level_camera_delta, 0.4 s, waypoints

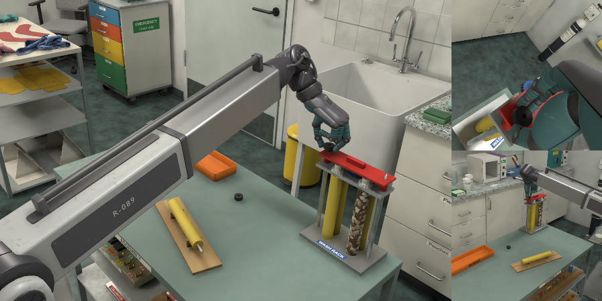R 272 542 1004, 1 100 0, 89 -1 -46, 23, tips 15 28 122, 24 66 123, 6 67 123, -9 32 78, -18 32 70. Base. Camera 818, 1 49 87, 100 -2 0

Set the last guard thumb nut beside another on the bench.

R500500500500438500482t501511496i499494499m500493498r500499496l501499498 B500500500
